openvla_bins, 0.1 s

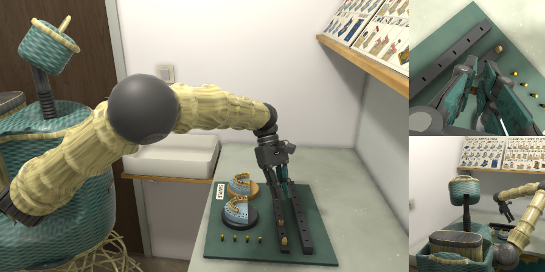R 227 168 877, 23 97 -4, -91 20 -37, 12. Base. Camera 646, -4 -91 -40

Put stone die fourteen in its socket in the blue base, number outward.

117 128 128 128 103 117 0 128 128 128
